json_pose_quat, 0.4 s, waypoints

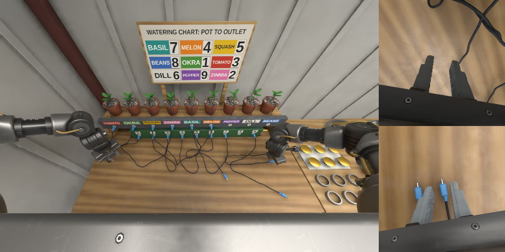R 441 -523 55, 7 -48 -88, -99 -14 0, 27. L 418 407 133, 7 8 -99, 78 -63 0, 27. Base. Head 0 52. Camera 125 0 779, 62 0 -79, 0 -100 0
{"right": {"position": [0.441, -0.523, 0.055], "rotation": [0.164, 0.731, -0.635, 0.187], "gripper": 0.027}, "left": {"position": [0.418, 0.407, 0.133], "rotation": [0.022, -0.901, -0.430, -0.047], "gripper": 0.027}, "base": [0.000, 0.000, 0.000], "head": [-0.001, 0.906]}

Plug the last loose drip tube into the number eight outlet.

{"right": {"position": [0.441, -0.522, 0.021], "rotation": [0.165, 0.728, -0.638, 0.186]}, "left": {"position": [0.419, 0.407, 0.132]}}
